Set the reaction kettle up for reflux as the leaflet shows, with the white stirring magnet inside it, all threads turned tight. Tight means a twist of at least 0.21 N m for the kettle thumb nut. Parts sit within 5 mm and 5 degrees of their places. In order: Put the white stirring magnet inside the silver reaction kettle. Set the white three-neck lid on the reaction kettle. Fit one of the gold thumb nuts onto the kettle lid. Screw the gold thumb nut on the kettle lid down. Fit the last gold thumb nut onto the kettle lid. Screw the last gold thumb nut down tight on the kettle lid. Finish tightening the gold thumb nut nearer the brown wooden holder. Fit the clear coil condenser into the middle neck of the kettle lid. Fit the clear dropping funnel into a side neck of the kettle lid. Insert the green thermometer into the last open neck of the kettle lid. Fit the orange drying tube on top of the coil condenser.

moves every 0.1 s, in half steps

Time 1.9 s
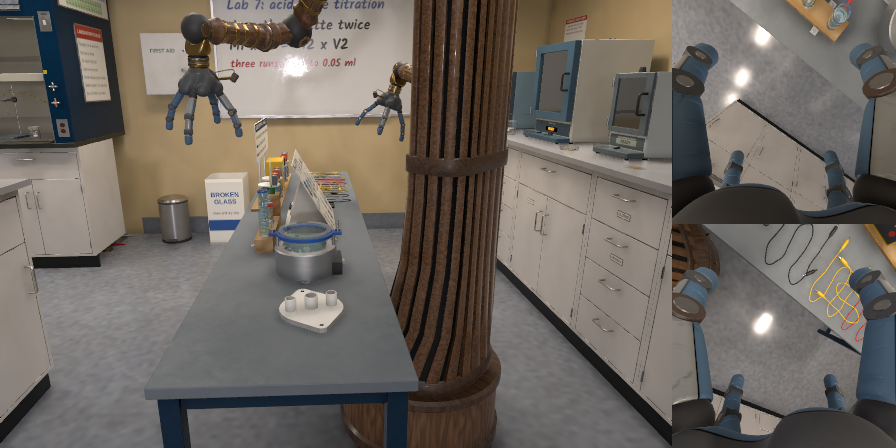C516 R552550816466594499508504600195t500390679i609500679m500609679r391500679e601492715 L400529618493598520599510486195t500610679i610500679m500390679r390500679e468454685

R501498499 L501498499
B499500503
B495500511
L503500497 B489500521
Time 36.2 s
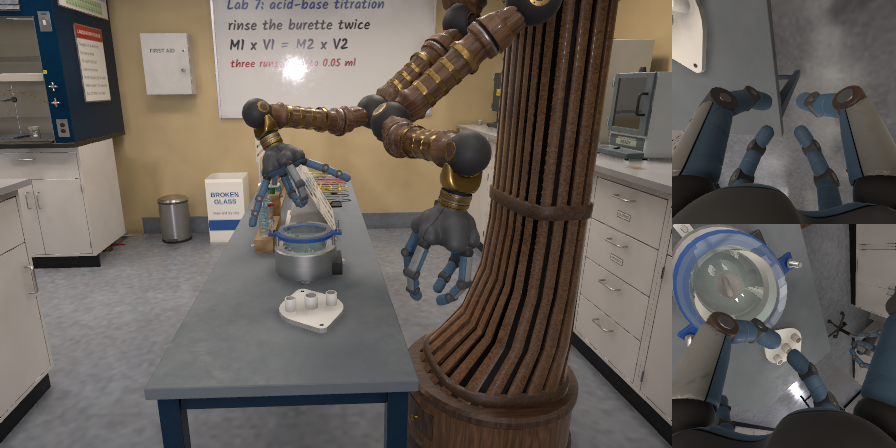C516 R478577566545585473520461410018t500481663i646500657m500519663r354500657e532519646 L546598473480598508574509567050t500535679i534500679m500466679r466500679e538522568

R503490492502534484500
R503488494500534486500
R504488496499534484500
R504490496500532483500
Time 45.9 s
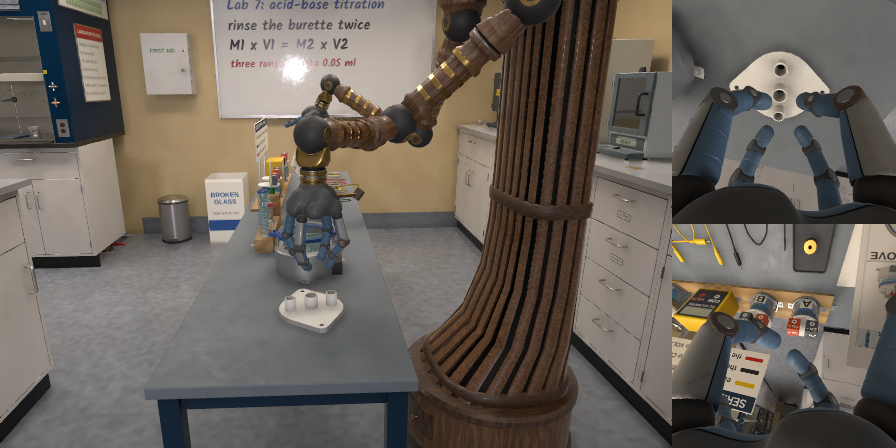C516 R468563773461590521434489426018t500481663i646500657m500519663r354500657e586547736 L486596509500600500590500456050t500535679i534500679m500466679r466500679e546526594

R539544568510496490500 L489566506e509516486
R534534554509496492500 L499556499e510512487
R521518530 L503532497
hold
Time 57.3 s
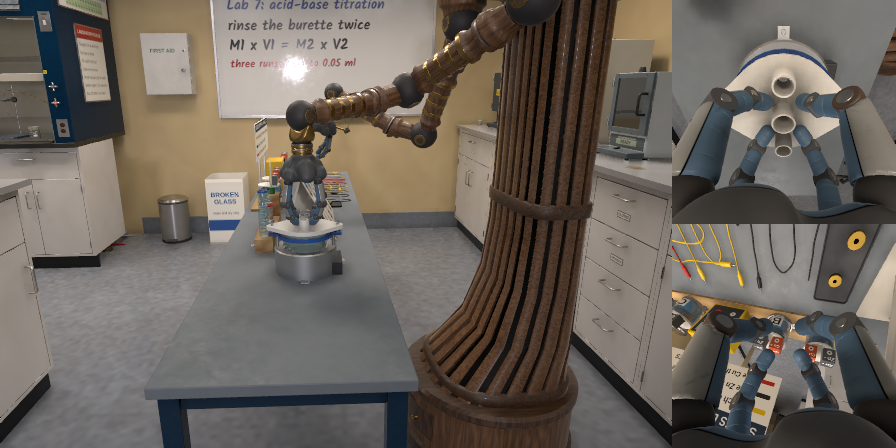C516 R475571785466591525435497424045t500467679i533500678m500532679r468500678e590547736 L477589578501600500568499574048t500534679i534500679m500467679r467500679e558503641

L503472500e496484507
L503448497t500503500i503500500m500497500r497500500e493472513
L507430482499498501500t500508500i509500500m500491500r491500500e491472511
L517428461497494503500t500510500i511500500m500489500r489500500e491480506
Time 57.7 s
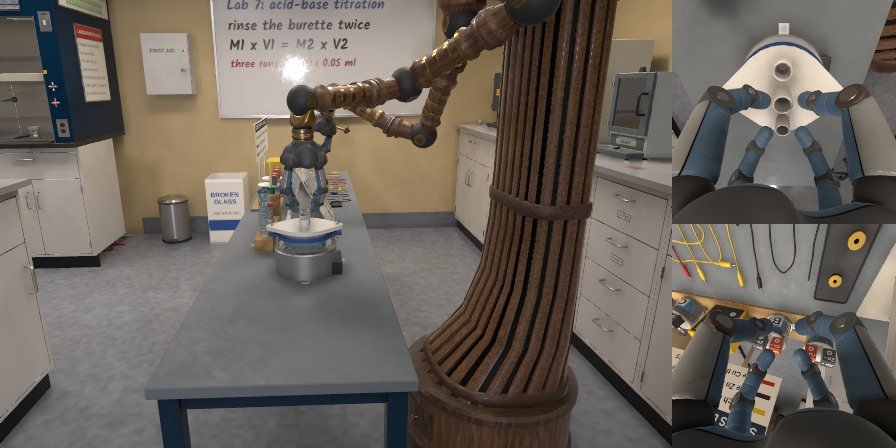C516 R475571785466591525435497424045t500467679i533500678m500532679r468500678e590547736 L478579576500600500567500574054t500538679i537500679m500464679r464500679e558499643

L527452431496490507500i508500500e492494497
L536482405494484508500e492512486
L542500394493482510500e490522476
L540502396493484510500e489522474
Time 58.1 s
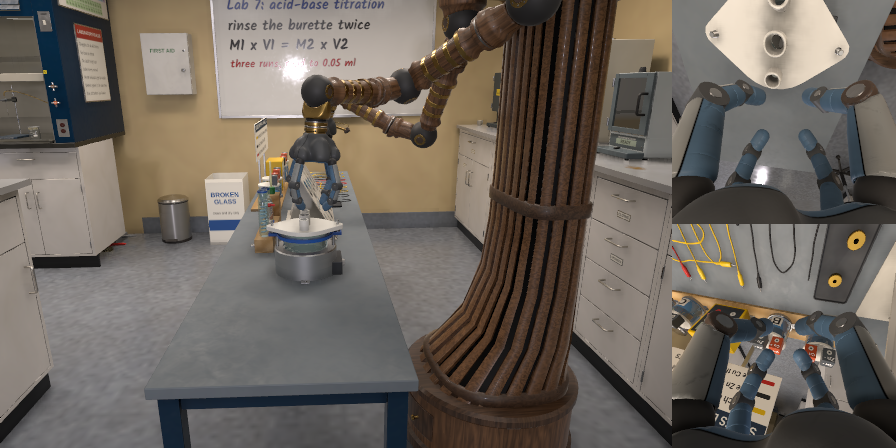C516 R475570785466591525435497424045t500467679i533500678m500532679r468500678e590547736 L484573558494600495559508580070t500545679i544500679m500455679r456500679e556500640

L542500397493484510500e486522472
L542500394491482508500e485524467
L540500396493482510500e483522466
L539500397493482510500e482522462
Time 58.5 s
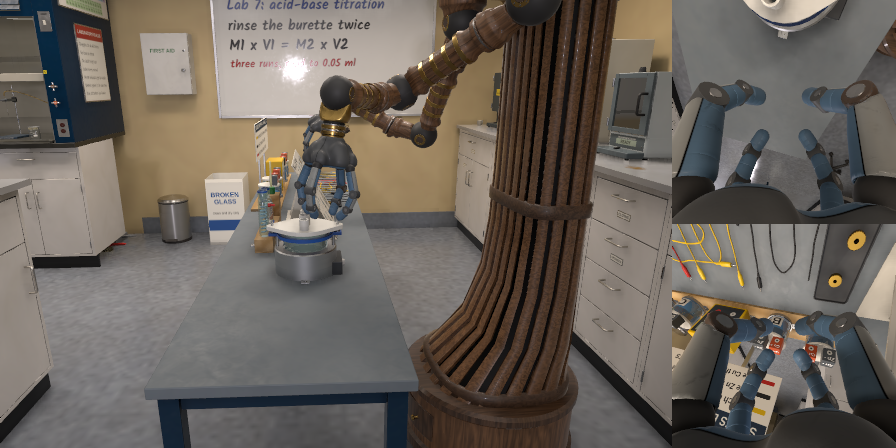C516 R475571785466591525435497424045t500467679i533500678m500532679r468500678e590547736 L493573532487598488546517587070t500545679i545500679m500455679r455500679e552505633

L542502397491482511500e482524459
L542500397491484511500e480522457
L540500396493484510500e478522452
R503498497500498500500 L540500396493482510500e476520448
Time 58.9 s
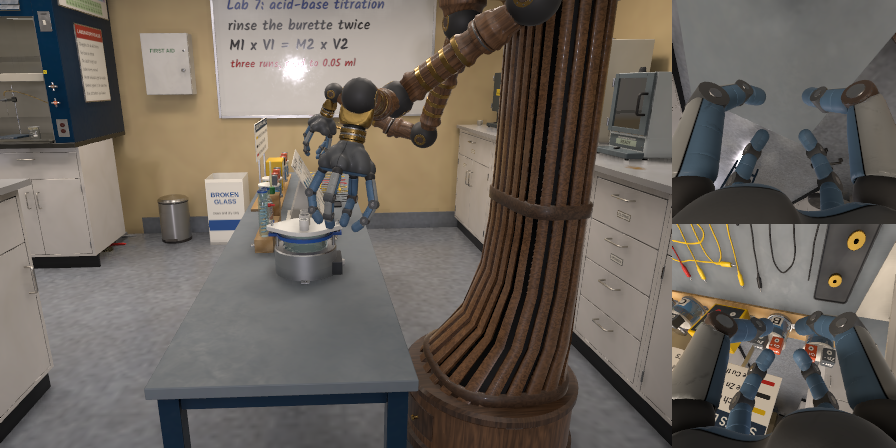C516 R475571785466591525436497424045t500467679i533500678m500532679r468500678e590547736 L502573509481596481532524591070t500545679i545500679m500455679r455500679e547509623

R501504493503488494500 L540502396491482511500e478520446
R500512492503478489500 L542500397491484511500e481520443
R499516490503472486500 L542500397493484510500e479518442
R500516489504468484500 L540500398493482510500
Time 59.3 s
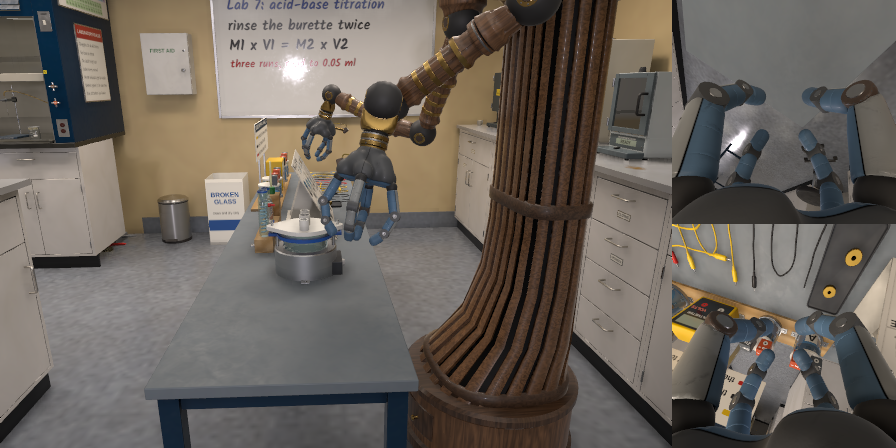C516 R474574783470593522450504413045t500467679i533500678m500532679r468500678e589546739 L510573486477594473518531593070t500545679i545500679m500455679r455500679e542513609

R500518486504466484500e494484528 L540500396491482511500
R499518487503466486500e494482528 L540500396491482511500
R499518487503466486500e493484524 L540502398491484511500
R499518487502466487500e491484523 L539502397491484511500
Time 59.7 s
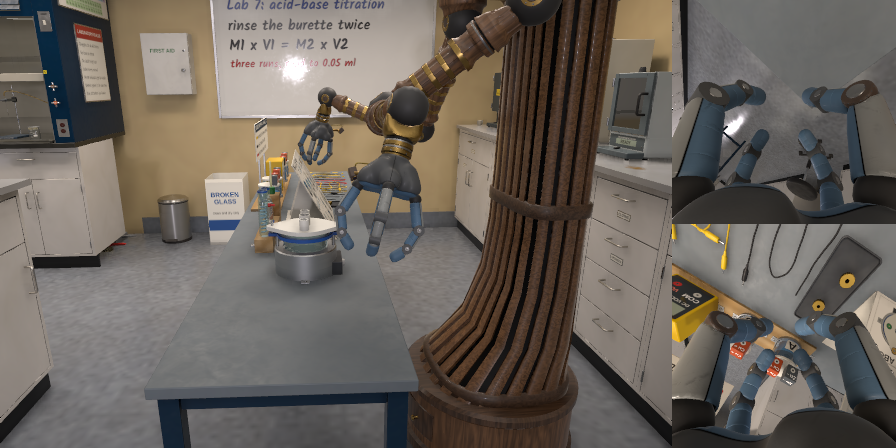C516 R474579780475595517475511404045t500467679i533500678m500532679r468500678e588543744 L518573463474590465503537593070t500545679i545500679m500455679r455500679e537517593

R499518487502466487500 L539500397491482511500
R499516487502464487500 L539500397491482511500
R499516487500464489500 L539500397491484511500e491504425
R500518486500466489500 L539502397491484511500e492500424
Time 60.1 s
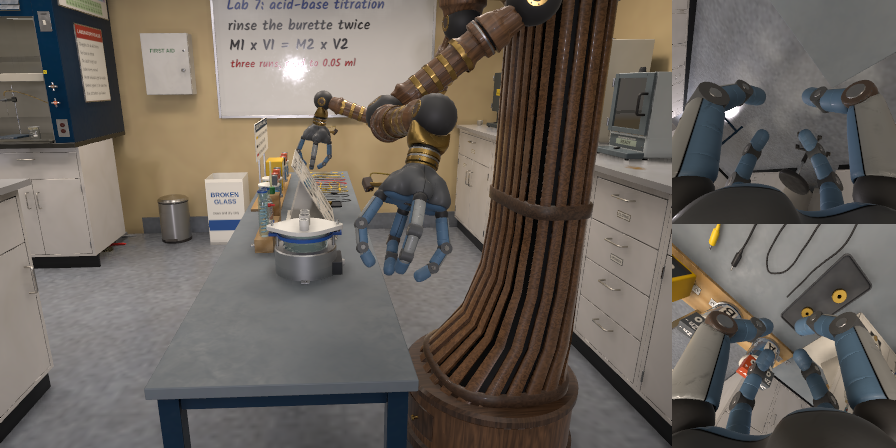C516 R473583778481597512503513401045t500467679i533500678m500532679r468500678e587539748 L527573441472586457488542590070t500545679i545500679m500455679r455500679e535518576

R499518487500466489500 L539500397491482511500
R499518487500464489500 L539500397491482511500
R500516489500464489500 L539500397491482511500
R500518486500466489500 L539502397490482510500e503494421
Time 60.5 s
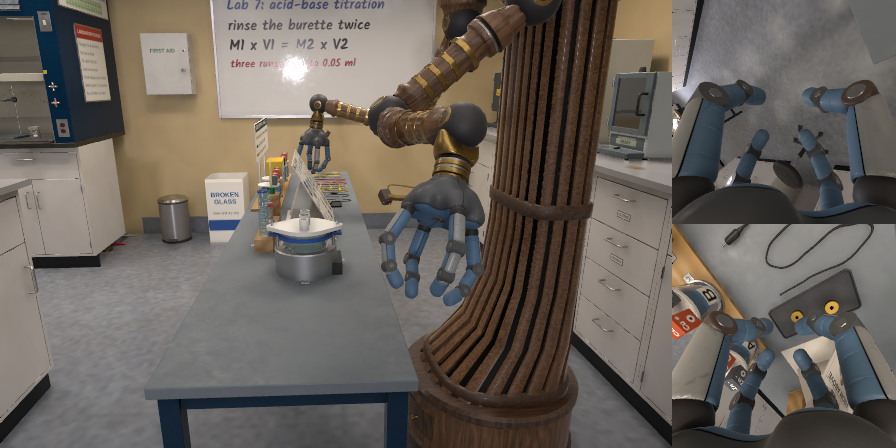C516 R473588775487599508531511406045t500467679i533500678m500532679r468500678e584536752 L535574418472581448472545585070t500545679i545500679m500455679r455500679e535519558

R499518487500466489500 L539502397490484510500e503490421
R499518487499466490500 L537500398491484511500
R499518487496464490500 L536498397491482511500
R500518489496464490500 L536500397491482511500
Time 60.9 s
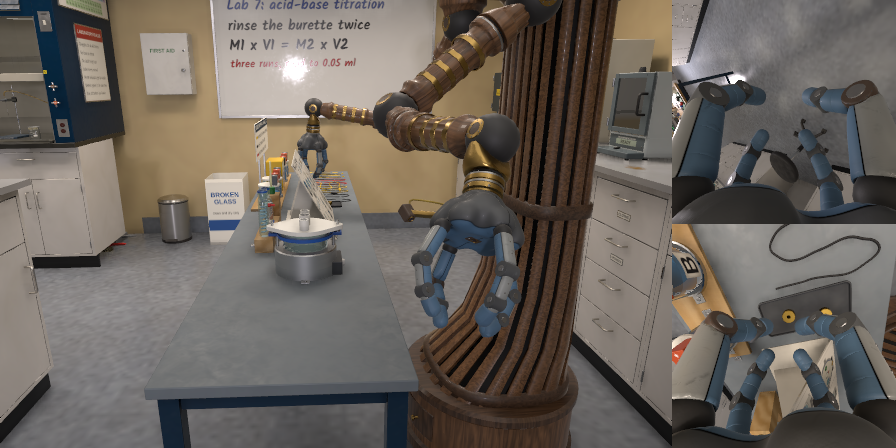C516 R472592772493600504553507415045t500467679i533500678m500532679r468500678e581532756 L542574397473577442460546579070t500545679i545500679m500455679r455500679e537516539

R499520487497464491500 L537500398491484511500e518482421
R497524489496466493500 L537500398491484511500e519478420
R500546492496472493500 L535500398491482511500e523480421
R500568494497480494500 L535498401491482511500e529480424
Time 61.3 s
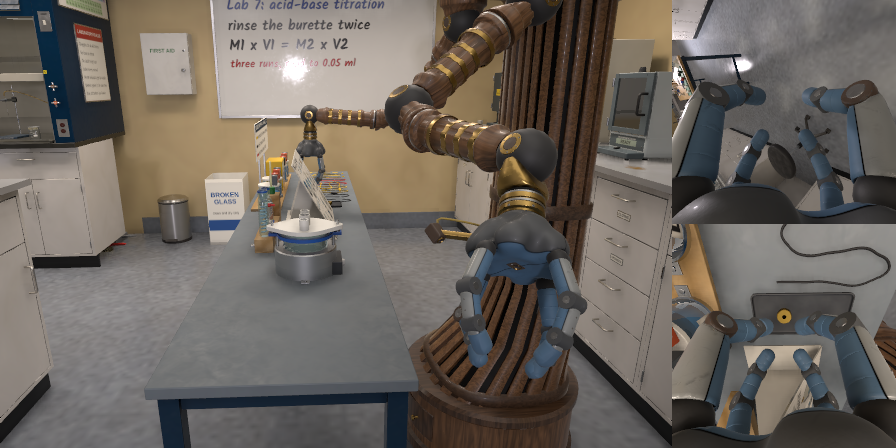C516 R472602770500600500574500433045t500467679i533500678m500532679r468500678e576529757 L551574372475570433445546569070t500545679i545500679m500455679r455500679e542512520

R500572494499490499500 L530496414491486508500e529480432
R501560499 L525498431493488507500
R503534500 L512496460
L503496489
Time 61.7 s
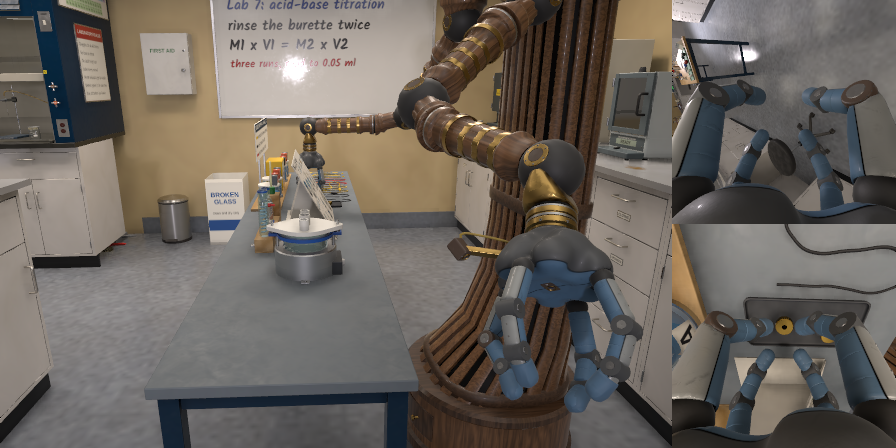C516 R472612769500600500576500435045t500467679i533500678m500532679r468500678e574530754 L556574359477567430438546564070t500545679i545500679m500455679r455500679e547509508

hold
hold
hold
L500498500
R501500501
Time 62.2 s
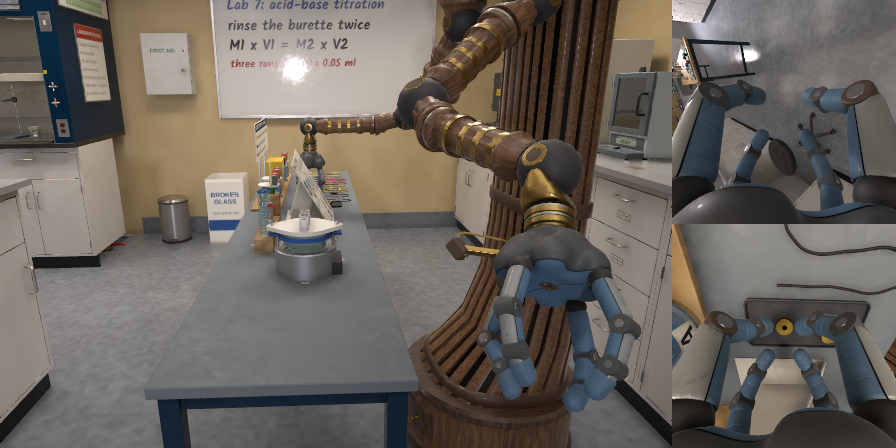C516 R472612769500600500576500435045t500467679i533500678m500532679r468500678e575531754 L556574359478567429438547564070t500545679i545500679m500455679r455500679e547509508

R503500503 L500500500
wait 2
L501498501
hold
R500514500t500502500i499500500m500498500r501500500 L501498501
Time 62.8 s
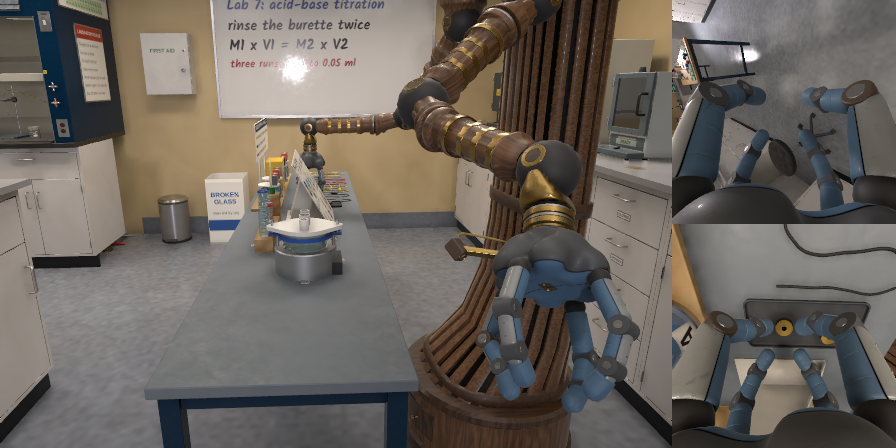C516 R472612770500600500576500435045t500467679i533500678m500532679r468500678e575531754 L555574359478567429438547564070t500545679i545500679m500455679r455500679e547509508

R501540499t500505498i494500498m500494498r506500498
R503550497t500505500i496500500m500496500r504500500
R503542500t500504501i497500501m500496501r503500501
R501526501t500503501i498500501m500497501r502500501
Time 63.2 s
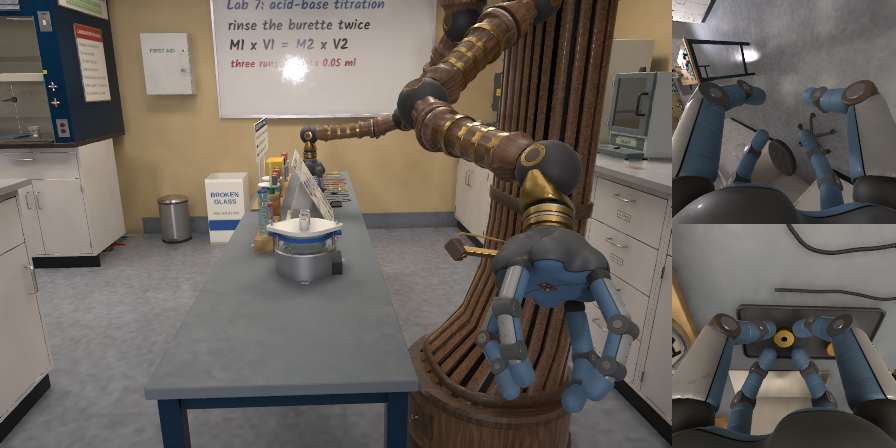C516 R472621769500600500576500435036t500473679i529500678m500528679r471500678e573532752 L555574359478567429438547564070t500545679i545500679m500455679r455500679e547509508

R501510501t500505500i496500500m500495500r504500500
Rt500506500i495500500m500494500r505500500
Rt500505500i496500500m500495500r505500500
Ri495500500m500495500r505500500
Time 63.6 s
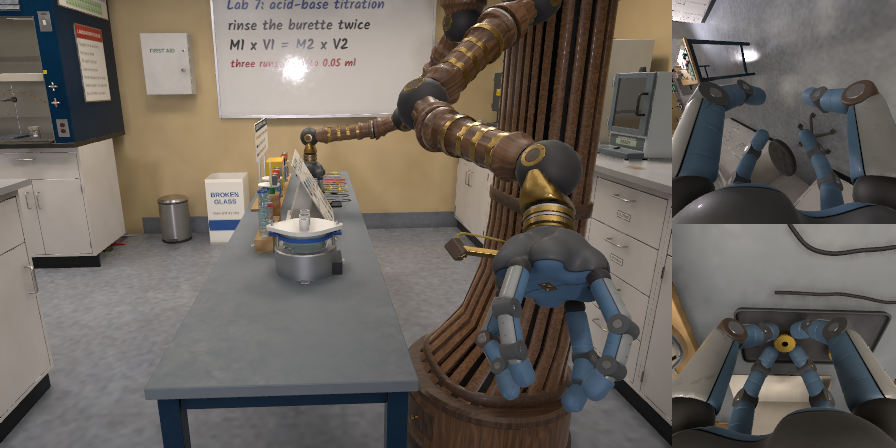C516 R472623769500600500576500435026t500478680i525500679m500524680r476500679e573532752 L555574359477567429438547564070t500545679i545500679m500455679r455500679e547509508

Rt500500499i495500500m500500499r505500500
Ri500500499r505500500
Rt500506497i495500497m500492496r505500497
Rt500512495i487500493m500484493r512500493
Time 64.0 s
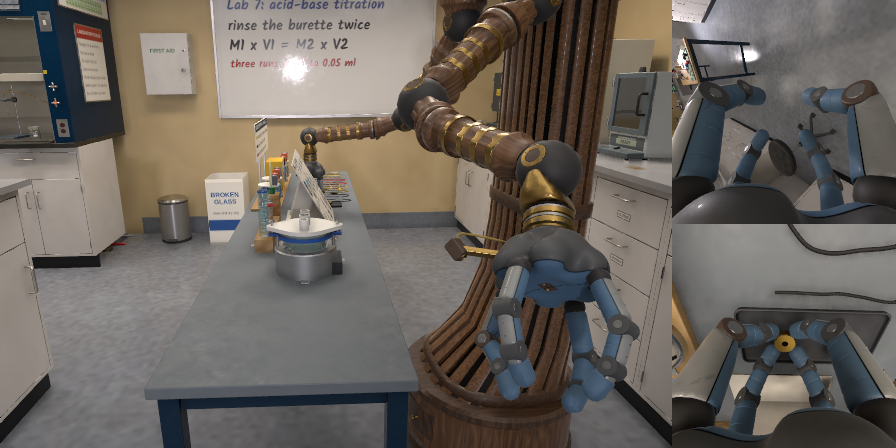C516 R472623769500600500576500435025t500478679i524500679m500523679r479500680e573532752 L555574359478567429438547564070t500545679i545500679m500455679r455500679e547509508

R503482500t500512495i484500492m500482492r514500492
R503450500
R504420504501498501500i485501493r513499493
R507400507501494501500t500511494i484501492r514499492e515482530
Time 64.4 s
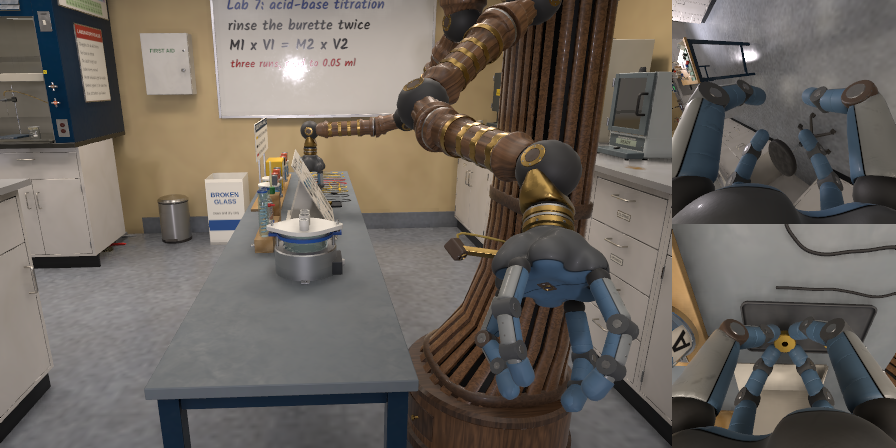C516 R472613770499600501576501435023t500480679i522499678m500522679r480501678e576532754 L555574359477567429438547564070t500545679i545500679m500455679r455500679e547509508

R514392511503492503500t500513493i483501491m500481490r516499491e522480534
R521392516506488506500t500514492i481501489m500479488r518499489
R525392514506484509500t500515492i480501488m500478488r519499489
R525392506508480511500
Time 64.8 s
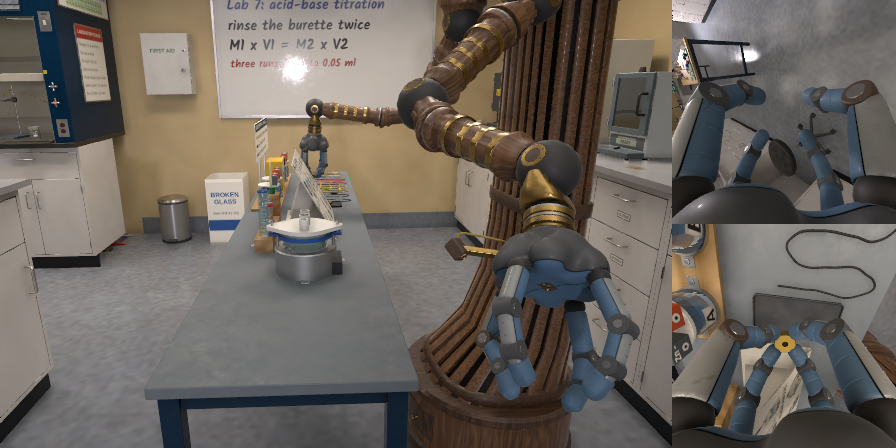C516 R475590772494600505581508442022t500480679i522500678m501522679r480501678e584529760 L555574359477567429438547564070t500545679i545500679m500455679r455500679e547509508

R520400483508478514500
R512412449508476520500
R503428424508478523500
R496446405507480521500
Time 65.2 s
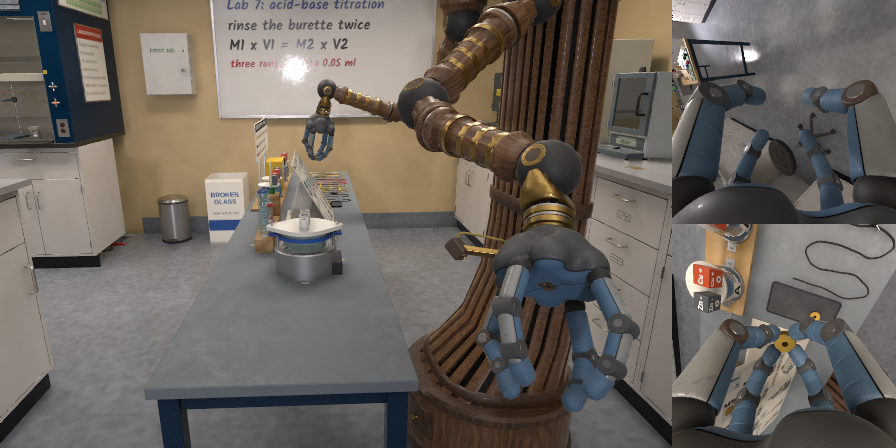C516 R477570763478597510587524458022t500480679i522500678m501522679r480501678e593531761 L556574359477567429438547564070t500545679i545500679m500455679r455500679e547509508

R492458398506482520500
R492464395506482523500i480502489m499478488r518498489
R491464397506482523500
R491464397506482523500
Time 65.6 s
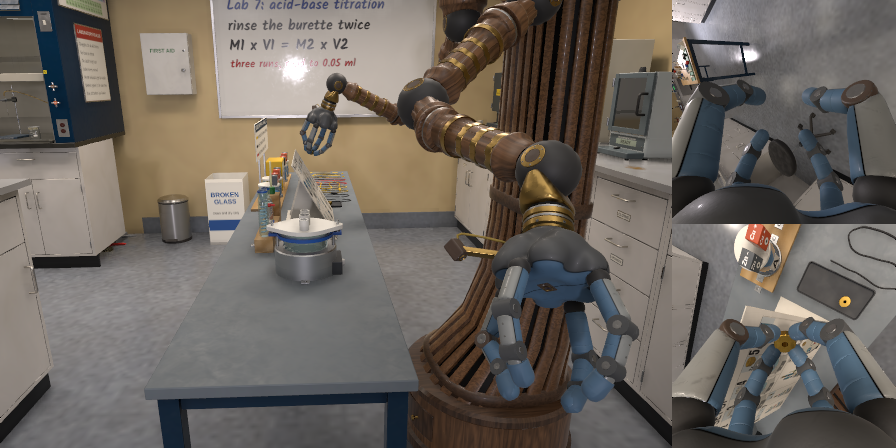C516 R475561740461591511587541472022t500480679i522500678m500522679r480500678e597536755 L555574359477567429438547564070t500545679i545500679m500455679r455500679e547509508

R492466398506482523500
R492466398504482521500
R491464400504482521500e496520473
R491466400504482521500e492518472
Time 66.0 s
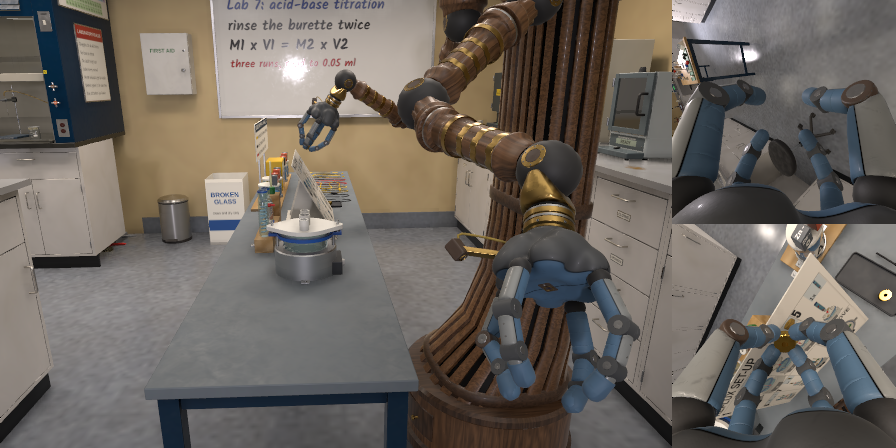C516 R472553718445583509582556485022t500480679i522500678m500522679r480500678e597540749 L555574359478567429438546564070t500545679i545500679m500455679r455500679e547509508

R489470404504482521500e487514479
R489476415504484516500e480510483
R493484442503488511500
R497492477
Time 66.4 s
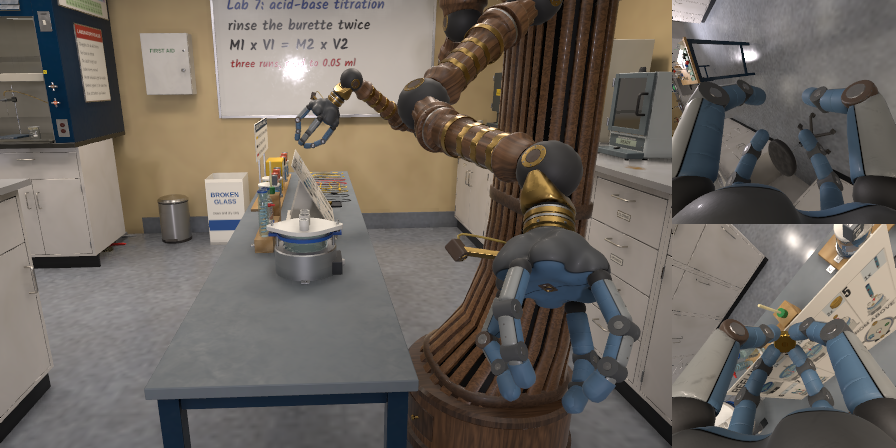C516 R469548699435575505575566496022t500480679i522500678m500522679r480500678e593543746 L555574359478567429438546564070t500545679i545500679m500455679r455500679e547509508

hold
hold
hold
hold
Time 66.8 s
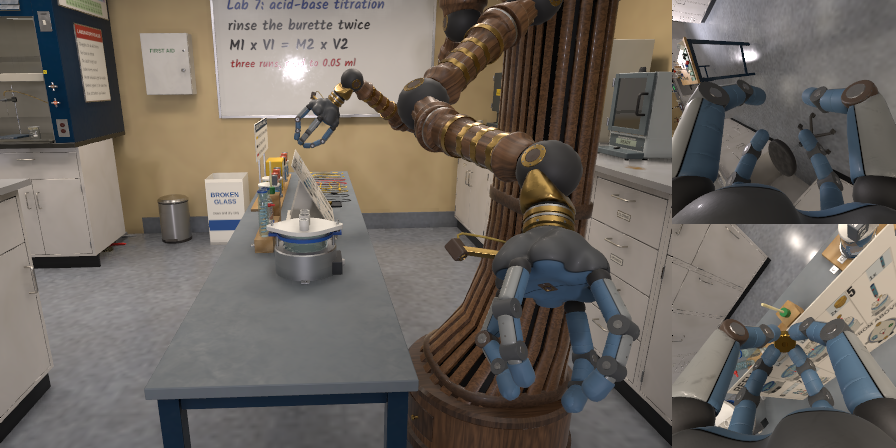C516 R469548699434575504575566497022t500480679i522500678m500522679r480500678e594543746 L555574359477567429438546564070t500545679i545500679m500455679r455500679e547509508

hold
hold
R501500504
hold
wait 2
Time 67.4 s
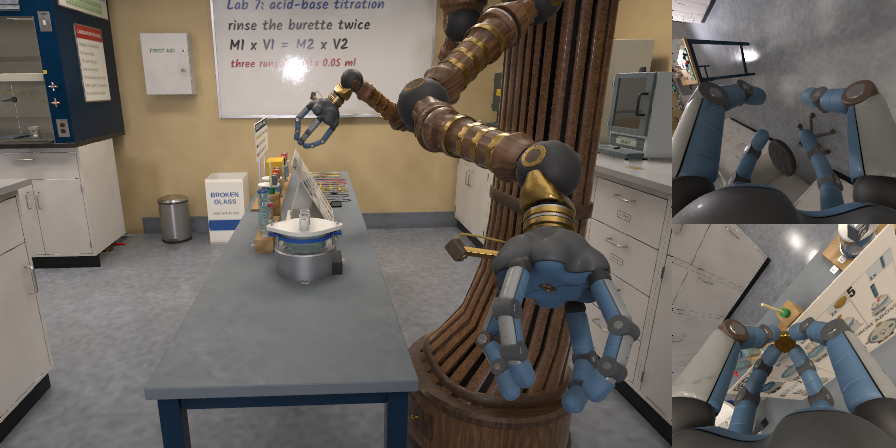C516 R469548699434575504575566497022t500480679i522500678m500522679r480500678e594543746 L555574359477567429438546564070t500545679i545500679m500455679r455500679e547509508

R493494467500494503500
R483488432503488506500t500514493i480502489m501478488r519499489e455502486
R474488411504484504500e437500478
R468490402503482503500e424494477
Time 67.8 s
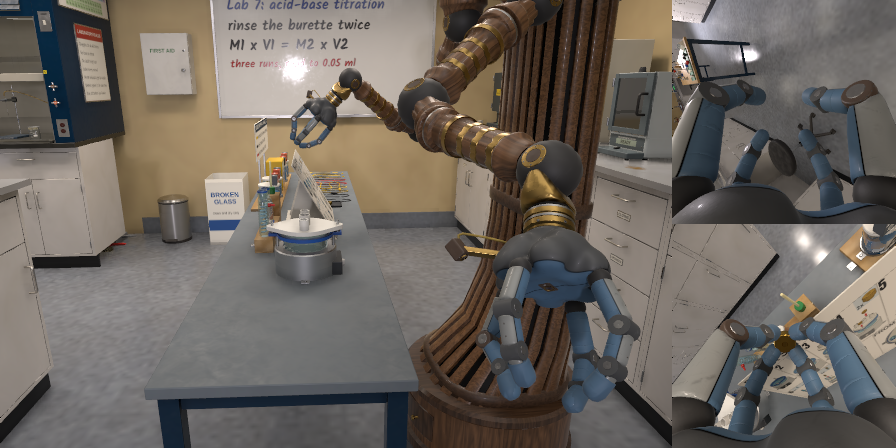C516 R465546686432574500574568504022t500480679i522500678m500522679r480500678e585543743 L556574359478567429438546564070t500545679i545500679m500455679r455500679e547509508

R464494404503482500500e415488477
R461498406503482497500e408482475
R460504411503482492500e405474472
R460508413503482489500
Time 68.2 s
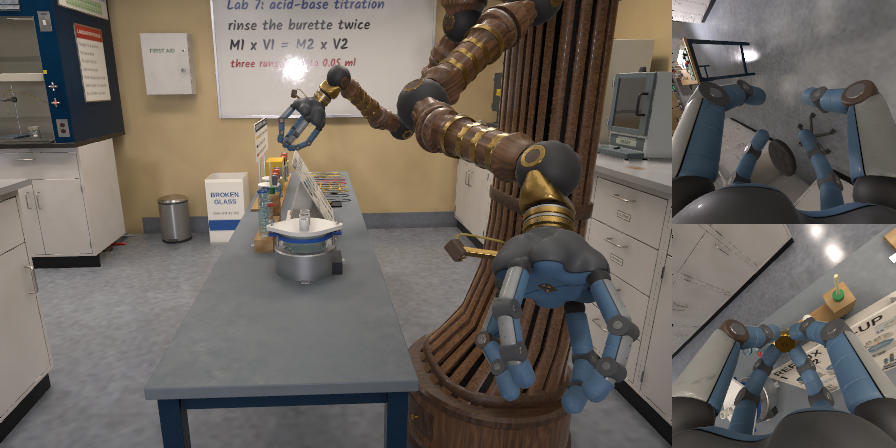C516 R457546667435575494574566514022t500480679i522500678m500522679r480501678e565538738 L555574359478567429438547564070t500545679i545500679m500455679r455500679e547509508

R461510409502482487500
R465514405503482486500
R471518402504482484500
R477522399504482482500
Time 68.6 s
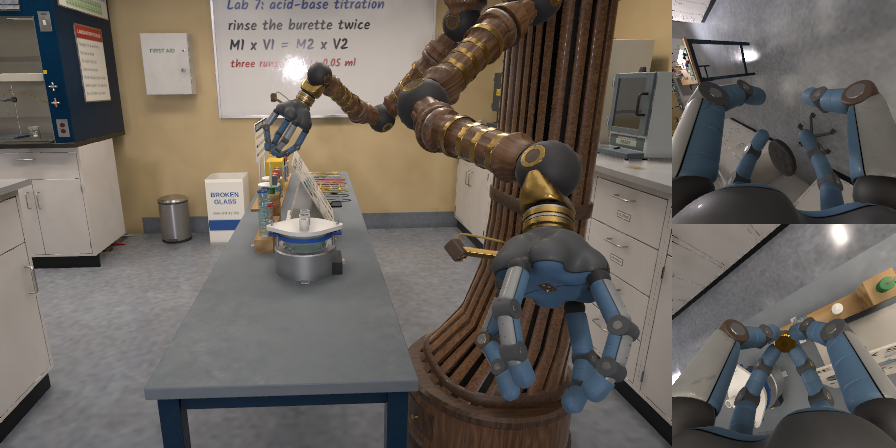C516 R449549646445583489579556526022t500480679i522500678m500522679r480501678e544529729 L555574359478567429438547564070t500545679i545500679m500455679r455500679e547509508

R485526399507482479500
R494528400509480477500
R502530400509480477500
R509532401509482477500
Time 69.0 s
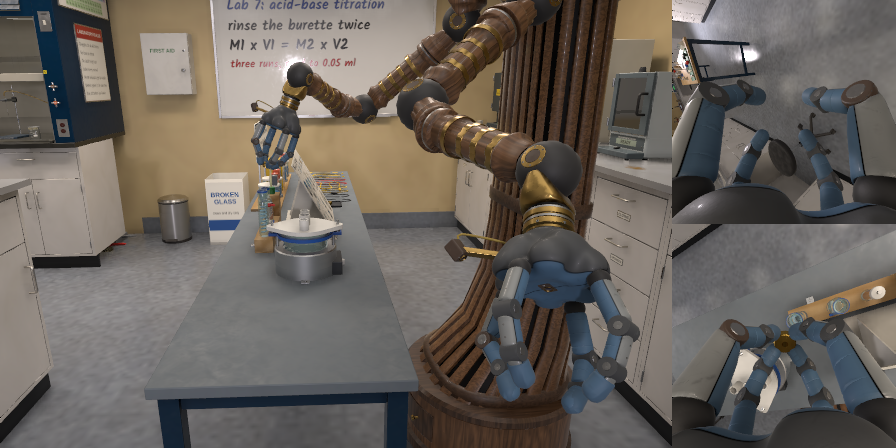C516 R446557620464592488582538543022t500480679i522500678m500522679r480501678e527520713 L555574359478567429438547564070t500545679i545500679m500455679r455500679e547509508

R515536401509482477500
R516536403511482477500
R518536401511482477500
R518534401510482479500
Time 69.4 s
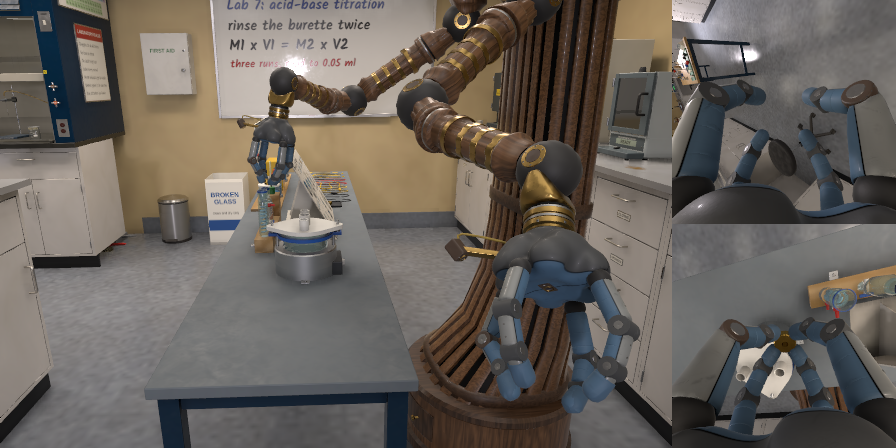C516 R450566598483598493581518556022t500480679i522500678m500522679r480501678e516511691 L555574359478567429438547564070t500545679i545500679m500455679r455500679e547509509

R516536405510484479500
R516536411510484479500
R513540434507488484500
R509544463503494492500
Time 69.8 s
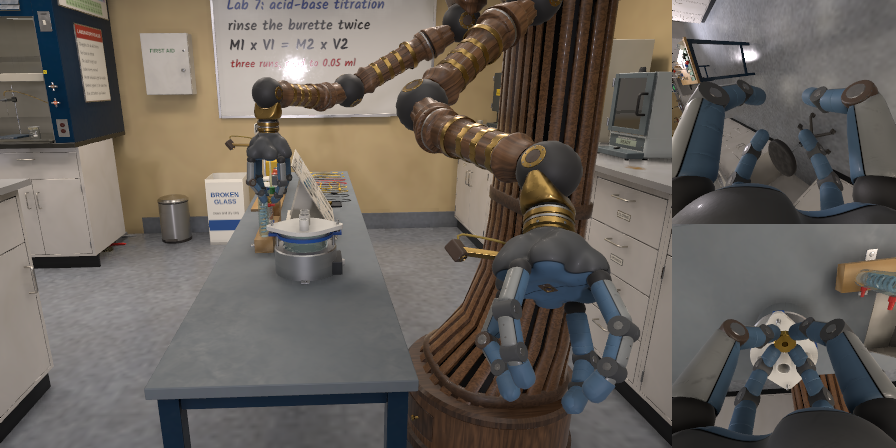C516 R453575578499600500575501566022t500480679i522500678m500522679r480501678e513502666 L555575359478567429438546564070t500545679i545500679m500455679r455500679e547509509

R504532490
R503512503
Rt501514493i480503489r519498489
R503498503499498501500
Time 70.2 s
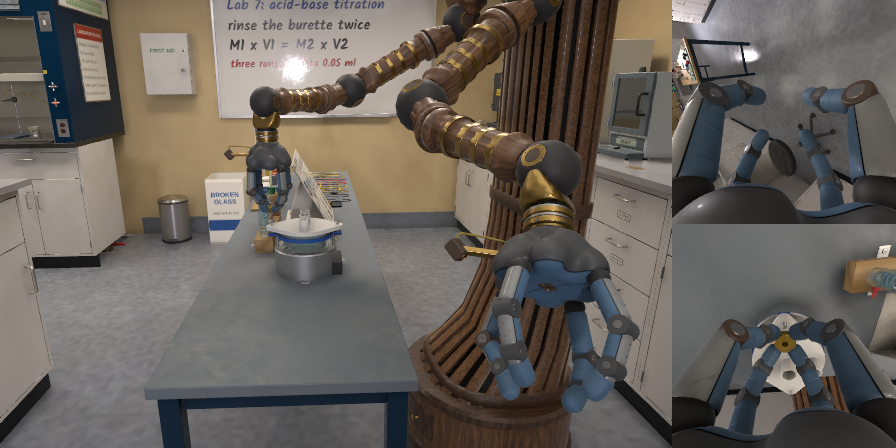C516 R454580577500600500575500567022t500480679i522500678m500522679r480500678e514503663 L555574359477567429438547564070t500545679i545500679m500455679r455500679e547509509

R501498501
hold
hold
hold
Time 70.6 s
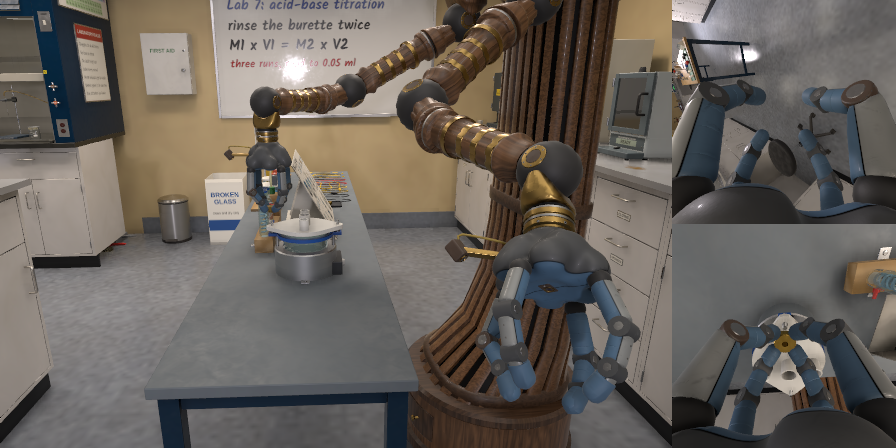C516 R454580576500600500574500567022t500480679i522500678m500522679r480500678e514503663 L556574359478567429438546564070t500545679i545500679m500455679r455500679e547509509

hold
R503496503
R503496503
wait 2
R503498503
R503502503
